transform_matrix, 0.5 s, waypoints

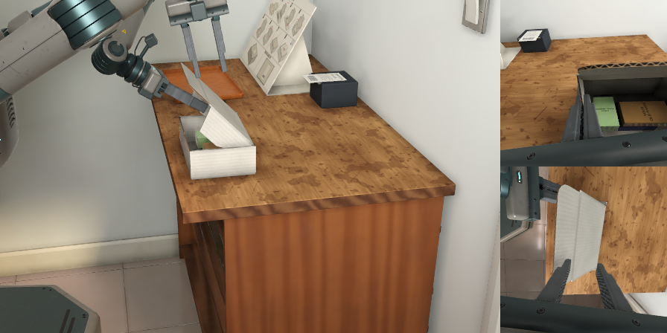R 624 -61 238, 18 3 -98, 98 13 18, 49. L 595 80 100, 82 16 -55, 24 -97 7, 2. Base. Camera 659 -1578 682, 3 91 -41, 100 -4 0
right matrix: -0.130 0.976 0.177 0.624 0.991 0.126 0.032 -0.061 0.009 0.180 -0.984 0.238; gripper: 0.049
left matrix: 0.526 0.236 0.817 0.595 0.190 -0.969 0.158 0.080 0.829 0.073 -0.554 0.100; gripper: 0.002
base: 0.000 0.000 0.000

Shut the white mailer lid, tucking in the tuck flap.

right matrix: -0.162 0.972 0.171 0.596 0.987 0.159 0.028 -0.059 0.000 0.173 -0.985 0.198
left matrix: 0.531 0.237 0.813 0.596 0.192 -0.969 0.157 0.080 0.825 0.073 -0.560 0.098; gripper: 0.000
